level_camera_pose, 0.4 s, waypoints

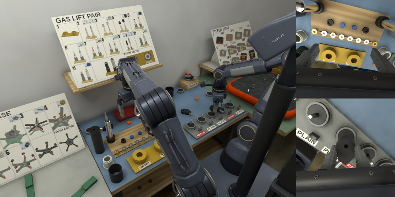R 355 672 865, 0 100 0, 22 0 98, 35. L -95 544 712, 0 100 0, 77 0 64, 110. Base. Camera 1507, -2 56 83, 100 4 0
R589668466500600500522500598035 L476636428500600500577500564110 B500500500

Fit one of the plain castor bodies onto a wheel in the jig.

R589669466500600500522500598026
